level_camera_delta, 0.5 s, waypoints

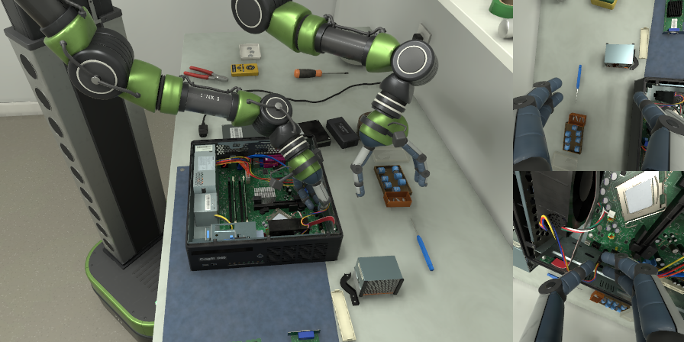R 140 698 597, 33 93 -12, -48 28 83, 9, tips 0 -14 146, 12 13 147, -12 12 147. L 269 580 551, 23 88 -41, -97 21 -8, 104, tips 0 61 146, 12 -60 147, -12 -60 147. Camera 1578, 0 70 71, 100 0 0

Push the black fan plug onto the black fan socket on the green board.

R498494510501500500499t500500500i500500500m500500500 L500500500500500500501t500500500i500500500m500500500
